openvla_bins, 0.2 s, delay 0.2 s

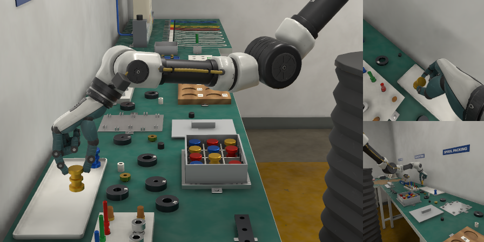R -208 90 1004, 3 99 15, -97 6 -25, 14, tips 15 26 124, 15 66 125, 7 44 67, -10 40 60, -21 39 54. Base. Camera 551, 0 -94 -35

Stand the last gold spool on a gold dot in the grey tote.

159 119 143 128 123 125 1 128 128 128 128 128 128 128 128 127 128 128 128 128 128 127 128 128 128
